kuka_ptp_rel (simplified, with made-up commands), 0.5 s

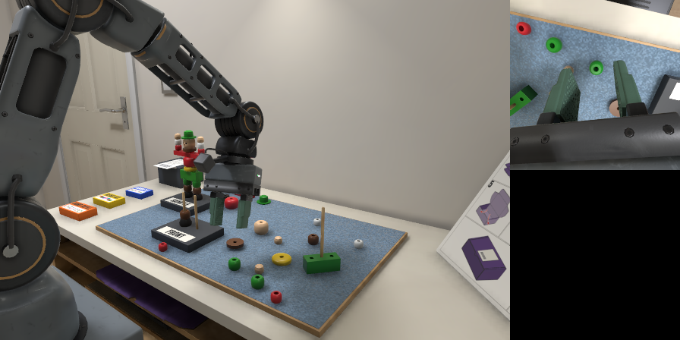R joints 9 15 115 -12 69 -25, 388 -88 115, -34 -13 -93, -38 93 0, 40. Torso joints 424. Base. Camera -64 -521 382, 75 61 -26, 63 -78 -2

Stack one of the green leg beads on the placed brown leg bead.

PTP_REL {A1 14.31, A2 3.86, A3 3.47, A4 4.77, A5 -12.90, A6 7.11}
